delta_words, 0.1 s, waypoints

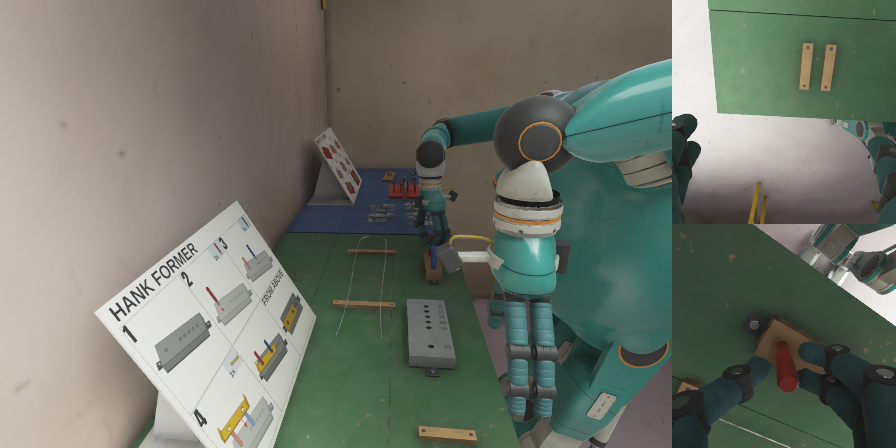R 242 428 1046, 3 100 -6, 45 -7 -89, 20, tips 0 -20 145, 12 19 146, -12 16 146. L 181 291 383, 1 100 -1, 14 0 99, 126, tips 0 75 145, 12 -74 147, -12 -74 147. Base. Camera 494, -1 33 94, 100 3 0

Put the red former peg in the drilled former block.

R tipleft 1 open 4t500499500i500502500m500504501 L tipleft 1 B499500500
